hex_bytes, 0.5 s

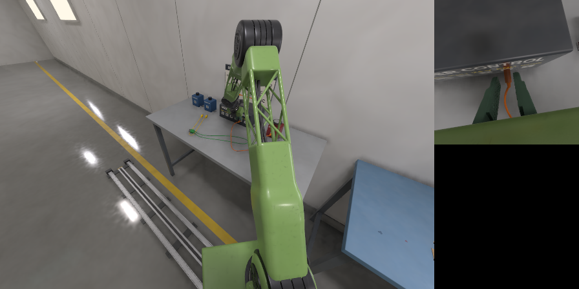R 171 593 970, 36 86 37, 81 -10 -58, 27. Base. Head -7 41. Camera 654, 0 66 75, 100 0 0

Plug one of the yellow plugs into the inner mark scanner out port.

77D6BD6EC6928F140DCD1800800800800800
